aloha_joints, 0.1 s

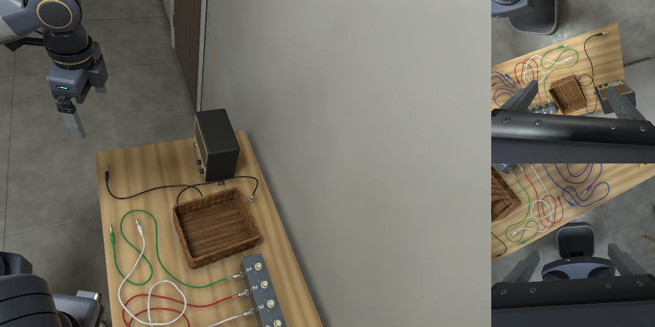R joints -40 37 3 42 -18 114 37, 445 2 1285, 0 0 -100, 0 -100 0, 110. L joints 15 -6 -1 73 -20 107 -22, 303 423 1269, 0 0 -100, 0 100 0, 110. Torso joints 534. Base. Camera 573 -19 1791, 7 58 -81, 98 9 15
[0.258, -0.106, -0.011, 1.272, -0.353, 1.861, -0.391, 1.00, -0.696, 0.647, 0.053, 0.735, -0.315, 1.985, 0.647, 1.00, 0.534, 0.000, 0.000, 0.000]

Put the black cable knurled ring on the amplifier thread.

[0.258, -0.101, -0.011, 1.268, -0.353, 1.862, -0.390, 1.00, -0.695, 0.653, 0.052, 0.726, -0.315, 1.989, 0.645, 1.00, 0.534, 0.021, 0.009, 0.000]
